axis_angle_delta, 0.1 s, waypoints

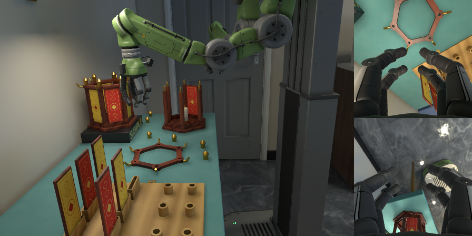R 152 -616 191, 0 0 -100, -90 43 0, 51, tips 18 -33 147, 18 33 147, -18 32 146, -18 -32 146. L 553 167 229, -1 -1 -100, -72 70 0, 21, tips 18 18 147, 18 -18 146, -18 -18 147, -18 18 147. Base. Camera 422 1071 455, 0 -95 -31, -100 2 -6

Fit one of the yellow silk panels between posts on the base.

right position: 0.0 0.1 0.0; thumb: 0.0 -0.1 0.0; index: 0.0 0.0 0.0; middle: 0.0 0.0 0.0; ring: 0.0 0.0 0.0
left position: 1.8 3.3 -0.2; rotation: 0.07 -0.06 1.00 6.5; gripper: 2.1; thumb: 0.0 0.0 0.0; index: 0.0 0.0 0.0; middle: 0.0 0.0 0.0; ring: 0.0 0.0 0.0
base: 0.1 0.0 0.0
